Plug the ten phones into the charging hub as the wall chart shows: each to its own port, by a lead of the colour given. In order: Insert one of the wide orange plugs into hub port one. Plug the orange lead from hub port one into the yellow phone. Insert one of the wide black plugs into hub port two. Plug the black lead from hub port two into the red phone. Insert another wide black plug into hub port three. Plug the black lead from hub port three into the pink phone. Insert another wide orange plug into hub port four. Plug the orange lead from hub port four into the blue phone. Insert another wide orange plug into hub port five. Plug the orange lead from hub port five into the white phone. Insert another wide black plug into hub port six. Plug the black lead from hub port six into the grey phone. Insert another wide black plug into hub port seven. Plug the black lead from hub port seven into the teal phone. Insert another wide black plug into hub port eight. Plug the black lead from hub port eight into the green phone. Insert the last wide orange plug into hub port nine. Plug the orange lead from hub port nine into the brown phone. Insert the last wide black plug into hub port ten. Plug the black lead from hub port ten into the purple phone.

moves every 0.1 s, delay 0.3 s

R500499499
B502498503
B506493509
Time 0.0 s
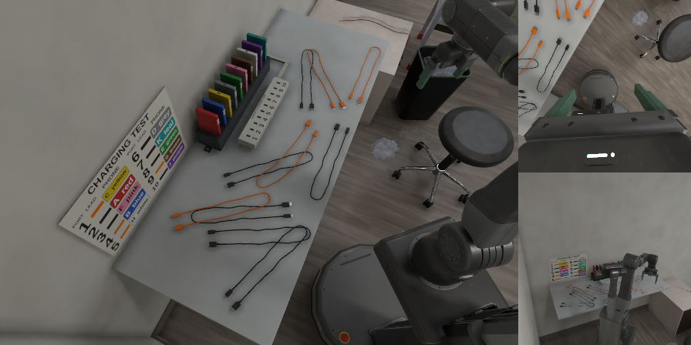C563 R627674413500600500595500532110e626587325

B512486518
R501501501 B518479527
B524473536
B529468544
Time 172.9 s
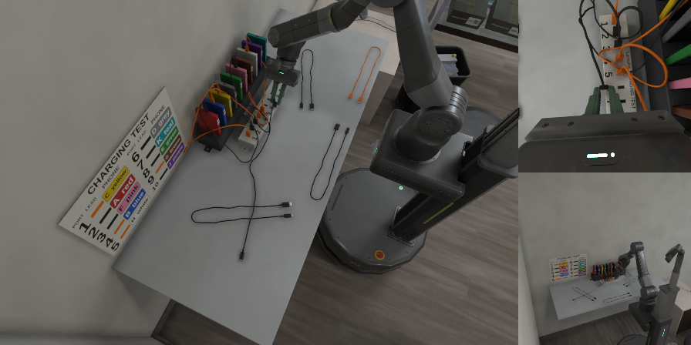C563 R515732441479586454409500541014e575609431

hold
hold
hold
hold
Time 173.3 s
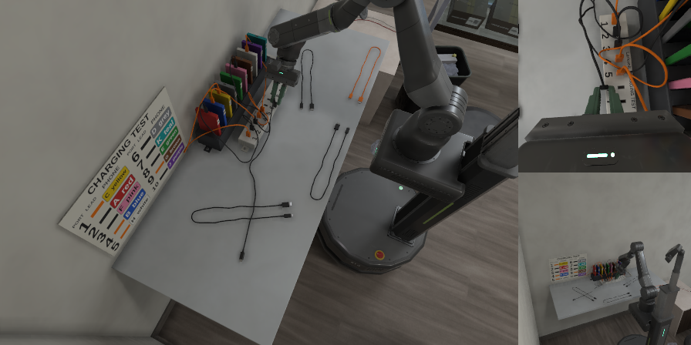C563 R515732441480586454409500541014e575609431

hold
hold
hold
hold
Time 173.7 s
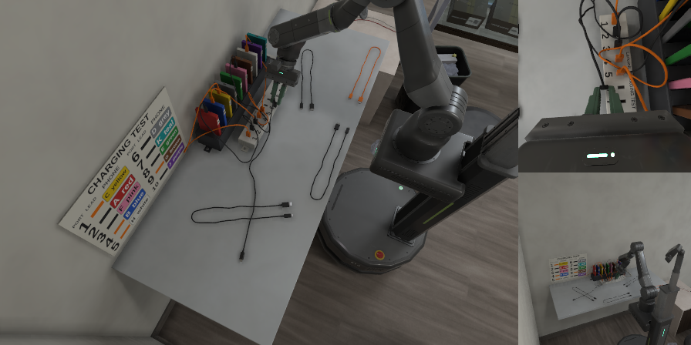C563 R515732441480586454409500541014e575609431

hold
R495498503500500501500
R489497505
R487498506500499501500
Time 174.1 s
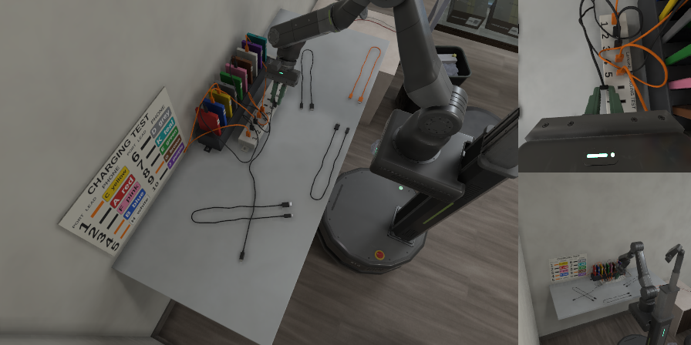C563 R515732441480586454409500541014e575609431

R487499505501499502500
R490500505
R493500503
R497501502
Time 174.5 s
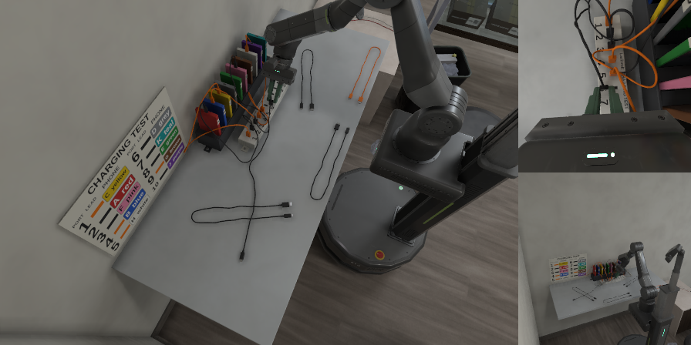C563 R511731442479586454409499541014e573611432

R499502501
R500503500
R500504499
R501506499
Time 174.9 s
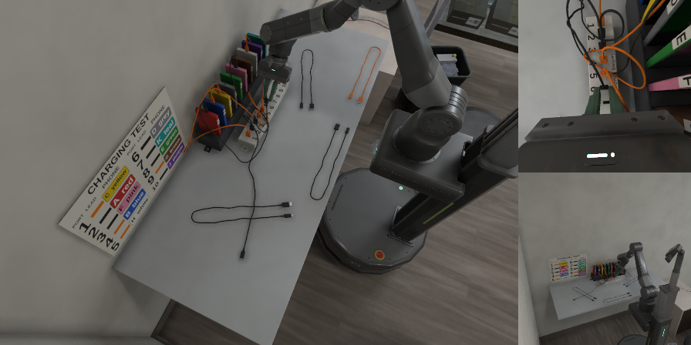C563 R507732444478586455409498540014e572613432

R501508500
R501509500
R501510500
hold
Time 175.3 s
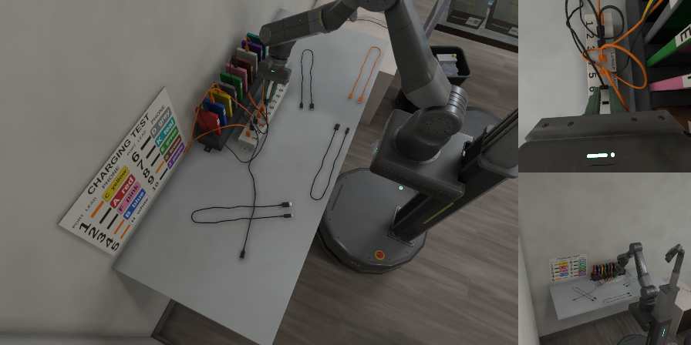C563 R507734444478586454409498540014e571614433

hold
R501502500
R501498500
hold
